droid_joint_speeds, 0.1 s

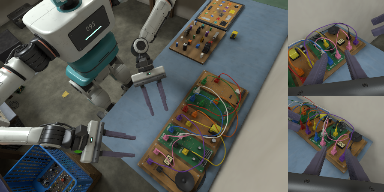R joints 108 82 -112 117 -92 30 2, 545 -275 163, 69 45 -57, 55 -83 0, 50. L joints 105 17 -108 108 -138 48 83, 549 -97 162, 66 -49 -57, -59 -81 1, 48. Torso joints 296. Base. Camera 681 -287 745, -34 32 -89, 81 58 -10

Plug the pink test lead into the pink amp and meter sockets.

[0.03, 0.05, 0.05, 0.00, 0.11, 0.08, -0.10, 0.53, 0.06, 0.05, 0.04, 0.04, 0.11, 0.01, -0.07, 0.53, -0.001, 0.000, 0.000, 0.00]
